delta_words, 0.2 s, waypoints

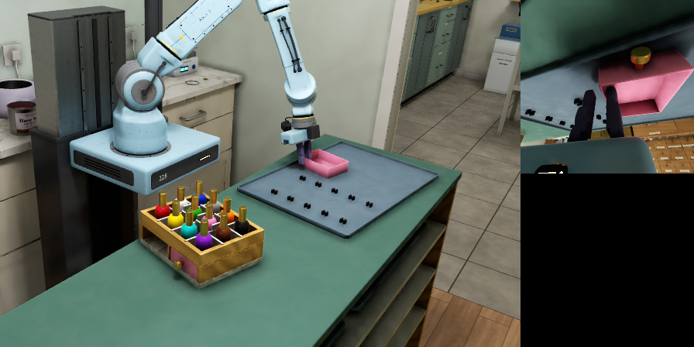R 176 606 1477, 18 97 -19, 72 0 70, 17. Base. Camera 1524, 3 41 91, 100 -7 0

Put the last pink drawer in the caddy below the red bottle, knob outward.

R right 0 close 16 B500500500
